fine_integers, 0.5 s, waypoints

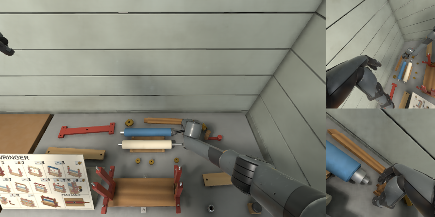R 628 -132 16, 0 0 -100, 100 -4 0, 44, tips 16 16 124, 26 76 125, 6 77 125, -15 78 121. L 369 349 685, 1 -1 -100, -82 57 -1, 96, tips 17 13 122, 29 -106 123, 6 -107 125, -18 -107 121. Base. Head 0 50. Camera 126 0 847, 64 0 -77, 0 -100 0
62759,-13211,1608,-22631,-21789,11,4380,1628,1589,12372,2617,7586,12464,560,7652,12454,-1532,7754,12128,36945,34929,68486,-14531,27816,-133,9600,1687,1266,12195,2906,-10600,12348,560,-10691,12459,-1799,-10702,12099,0,0,0,-17,8813

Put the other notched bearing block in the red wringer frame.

62596,-13235,1111,-22650,-21759,41,1791,1711,2950,12364,2510,6312,12479,560,6279,12462,-1405,6360,12133,36991,34941,68455,-14534,27823,-138,9600,1685,1263,12196,2906,-10598,12349,560,-10690,12459,-1799,-10703,12099,-11,-1,3,-15,8810
